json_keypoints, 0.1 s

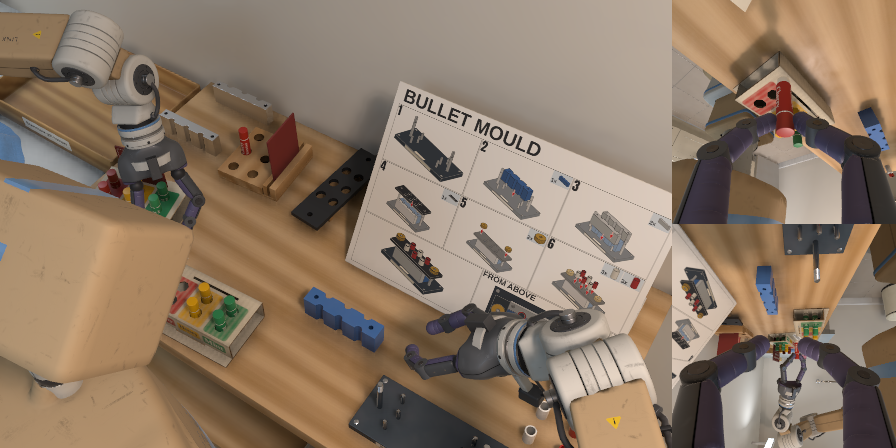R 380 -141 174, -6 74 -67, -100 -7 0, 24, tips 0 -21 146, 0 20 147. L 295 260 118, -15 -37 -92, 92 -40 1, 11, tips 0 15 145, 0 -13 146. Base. Camera -34 -427 1009, 44 46 -77, 70 -71 -3
{"right": {"points": [386.8, -228.9, 255.5, 402.1, -139.0, 174.4, 358.0, -142.3, 174.5], "thumb": [0.0, -20.9, 146.0], "index": [0.0, 19.9, 146.7]}, "left": {"points": [313.4, 304.3, 228.2, 309.1, 253.8, 118.3, 280.9, 266.2, 118.1], "thumb": [0.0, 14.9, 145.5], "index": [0.0, -12.6, 146.2]}, "base": [0.0, 0.0, 0.000]}

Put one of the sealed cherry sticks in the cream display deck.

{"right": {"points": [387.0, -228.8, 255.5, 402.3, -138.9, 174.5, 358.2, -142.1, 174.6], "thumb": [0.0, -20.7, 146.5], "index": [0.0, 20.2, 146.8]}, "left": {"points": [289.2, 275.8, 224.6, 266.7, 231.9, 114.8, 251.1, 244.4, 114.8], "thumb": [0.0, 6.2, 142.1], "index": [0.0, 0.1, 140.5]}}
